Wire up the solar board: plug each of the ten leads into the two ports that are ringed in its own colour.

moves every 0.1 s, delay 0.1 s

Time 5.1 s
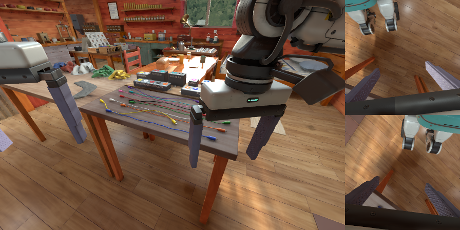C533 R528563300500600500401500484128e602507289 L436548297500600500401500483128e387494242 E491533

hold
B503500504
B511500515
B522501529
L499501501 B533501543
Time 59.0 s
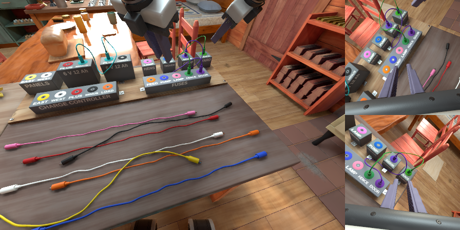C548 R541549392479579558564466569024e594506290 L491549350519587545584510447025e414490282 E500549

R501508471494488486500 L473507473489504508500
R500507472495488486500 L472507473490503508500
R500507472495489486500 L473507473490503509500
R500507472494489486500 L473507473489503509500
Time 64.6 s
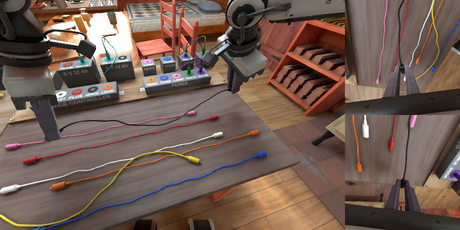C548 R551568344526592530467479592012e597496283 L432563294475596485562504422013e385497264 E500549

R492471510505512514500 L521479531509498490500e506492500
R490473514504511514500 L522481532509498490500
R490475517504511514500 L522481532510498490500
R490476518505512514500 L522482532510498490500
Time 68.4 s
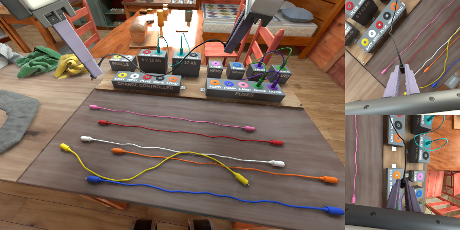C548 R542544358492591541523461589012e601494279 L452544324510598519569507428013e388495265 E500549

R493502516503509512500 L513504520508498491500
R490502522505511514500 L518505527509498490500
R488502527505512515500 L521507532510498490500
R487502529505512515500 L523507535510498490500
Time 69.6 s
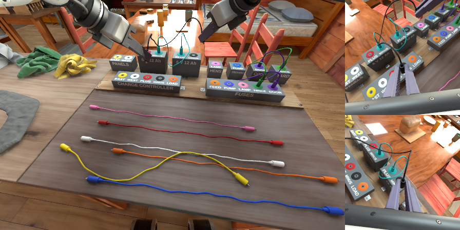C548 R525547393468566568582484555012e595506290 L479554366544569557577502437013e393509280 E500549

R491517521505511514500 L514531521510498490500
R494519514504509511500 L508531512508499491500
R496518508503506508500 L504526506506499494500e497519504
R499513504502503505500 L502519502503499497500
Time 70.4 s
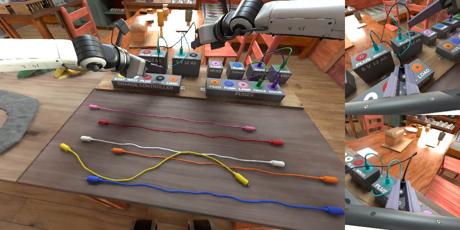C548 R521558402467553578592500540012e593511293 L485571374551553568580500440013e392520283 E500549

hold
R500499500500500500500
L500501500
R500502500 L500503500
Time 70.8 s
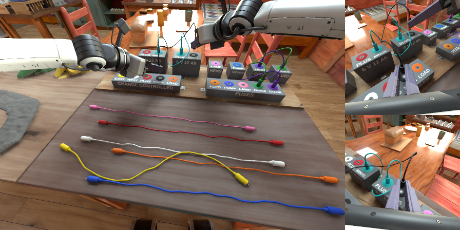C548 R521558402467554577592500539012e592511293 L485570374551553568580500440013e392520283 E500549

R500505500 L500505501
R500509499501500500500 L500508501501500500500
R501510499 L500511500
R501510500 L500510500
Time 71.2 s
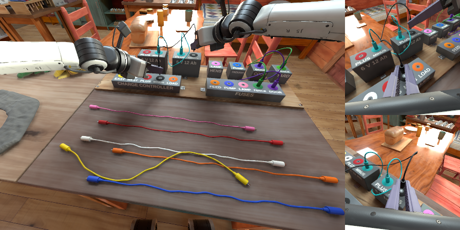C548 R521560401467553578592500539012e593512293 L485573375551553568580500440013e392522284 E500549

R501509500 L500509500
R500509500 L500509500499500500500
R500510499499500500500 L499511499498500501500
R500515499497500499500e496500502 L499516499497500502500
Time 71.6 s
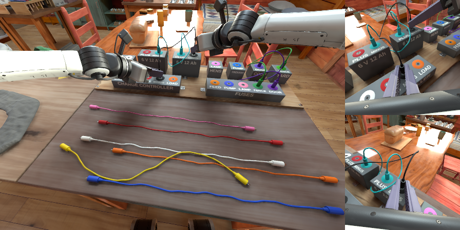C548 R522563402467552579592500539012e593515294 L485576375552552568580500440013e392525285 E500549

R501519499496500498500 L498519499
R501524498495500498500 L498523499496500503500e504500503
R502528498494500498500 L498527499494499504500e507498505
R502532497493500498500 L497528498494499504500e506498504
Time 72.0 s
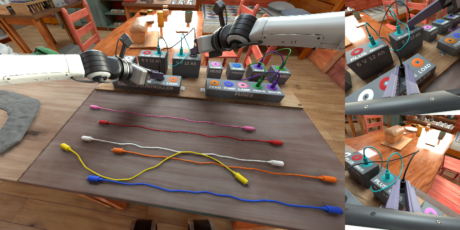C548 R521564402467552579592499539012e593515295 L485578375552552568579501439013e393526286 E500549

R502534497492500497500 L497531498e505503504
R502532497 L497532498493499504500e505503504
R502531497493501497500
R502525498494501498500 L497526499494500503500
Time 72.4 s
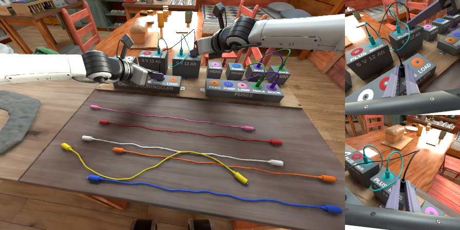C548 R521566403466552578592500540012e592516296 L485578376551552568580501439013e393525287 E500549

R501517498495501498500 L498518500496500502500
R501510499497500498500 L498511500497499501500
R501503500499500499500 L499504501499499500500
R501502500 L499503501
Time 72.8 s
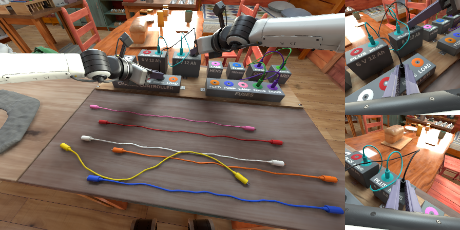C548 R521565402467552578592500539012e593515294 L485577375552552568579501439013e392526285 E500549

hold
R500501500
hold
R501501500499500500512 L499503501499500501512
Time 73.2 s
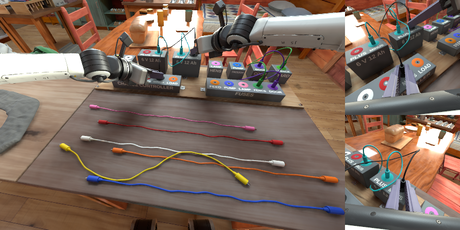C548 R521565402467553578592500539012e593515294 L485578375552552568580500439013e392526284 E500549

hold
hold
R500501500 L499503501500499500500
hold
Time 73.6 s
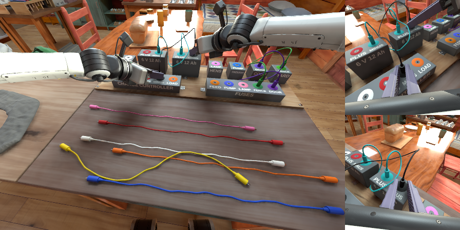C548 R522565401467553578592500539024e593515294 L485578375551553568580500440025e392526285 E500549

L500500500
R500499500 L500499500
R500497499 L499497499
R501494497 L499495498
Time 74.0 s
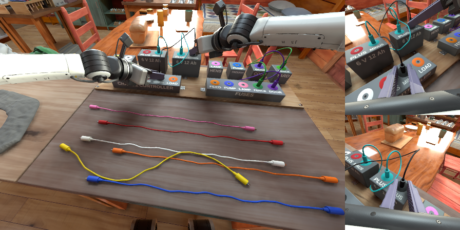C548 R522565401467553578592500539024e593515294 L485578375551553568580500440025e392526284 E500549

R503489493 L498490497
R504484490 L496485495e496486494
R505478487 L495479493e495481492
R506475483499499498500 L494475492499501502500e496478491
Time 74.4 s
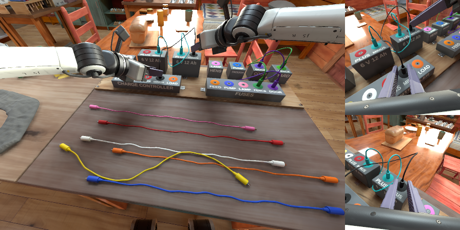C548 R523558397467553578592500539024e597511291 L483571373551552568580500440025e390520282 E500549

R508474480497497495500 L492474491497503506500e498474490
R509477478494495492500 L491474491496505510500e502472491
R509482474491494490500 L492473491495507513500
R509488470489492488500 L492474489494508515500
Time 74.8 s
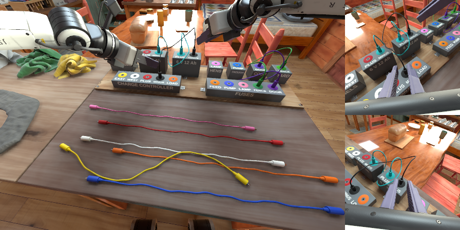C548 R527548389468561573590494544024e600505286 L480561369548561563576506436025e390511279 E500549

R510496468489491487500e502487491 L490475488493509515500
R511502467489492487500 L487477486493509516500
R511506467489492486500 L483483484494509516500
R510507468489492487500 L480490484494509516500
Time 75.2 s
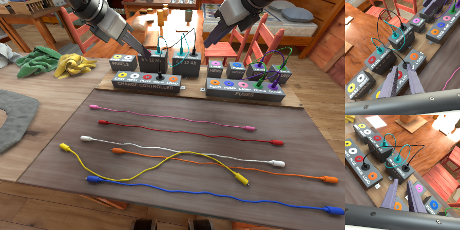C548 R532547373475579556580484558024e602498281 L474549362538579549562517424025e394502277 E500549

R509508468489492487500 L477499484493508516500
R510510468489492486500 L476505484493508516500
R510509468489492486500 L476509484493508516500
R510509468489492487500 L475510485494508516500
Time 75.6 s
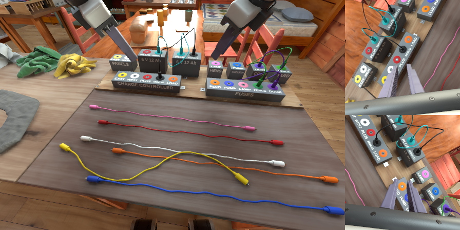C548 R536551360485589542569479569024e601496280 L465550356526589537549521416025e396499277 E500549

R510509468489492487500 L476511485494509516500
R510509468489492487500e492491500 L476511485494509516500e507493500
R510509468489492487500e491491500 L476511486493508516500
R510509468489492487500e491493501 L476511485493508516500
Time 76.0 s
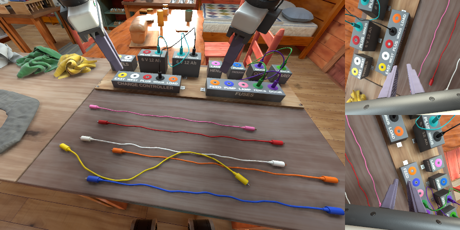C548 R542555344502597524554479582024e598493280 L453555348505597524530522407025e399496277 E500549

R510510468489492486500 L476511485494508516500
R510510468489492486500 L476512485494508516500
R511511469489492487500 L477514486494509516500
R512513470489492487500 L478516489493509516500
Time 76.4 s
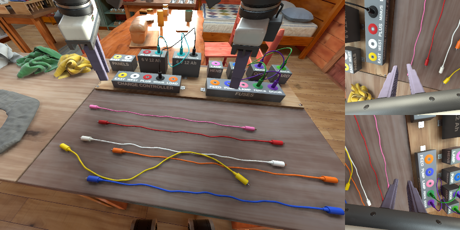C548 R546559332518598512541482590024e595491280 L444560342486598517515519403025e400495277 E500549

R512517473489492487500 L480519491493508516500
R512521477489492487500 L482523494494508516500
R513525484489492487500 L485525498494508516500
R513528490489492487500 L488525500494508516500
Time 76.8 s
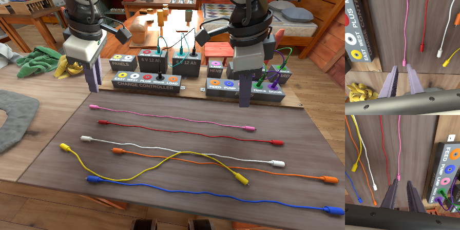C548 R551567321536593500526490596024e592491283 L435569339465593510498510401025e403496281 E500549

R510526495490493489500e481508515 L491522501495507514500
R508520498493495491500 L493518501496506511500
R505513499496497494500 L495512500497504506500
R503509499498498498500 L497507500
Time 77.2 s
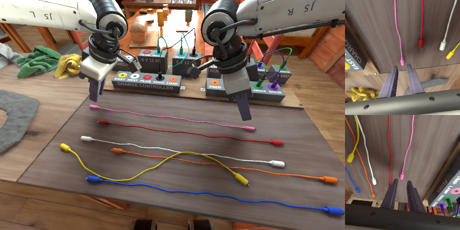C548 R556578319552585492515500599024e583496290 L431578339448585507486500401025e411500287 E500549

L499503500500500501500
R500501500500500500500
L500500500500500500500
R500500500
